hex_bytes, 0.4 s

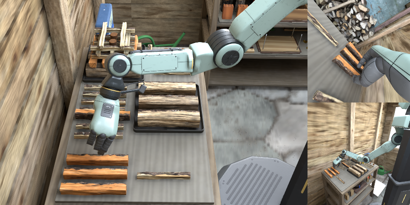R -158 926 783, -31 95 2, -2 1 -100, 17, tips 20 30 148, 20 80 149, 8 53 89, -13 49 79. Base. Camera 1015, 1 69 73, 100 -1 0

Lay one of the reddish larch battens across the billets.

78088A8AF7E37C57ECD388017E380E7F783480E800800800800800800800800800
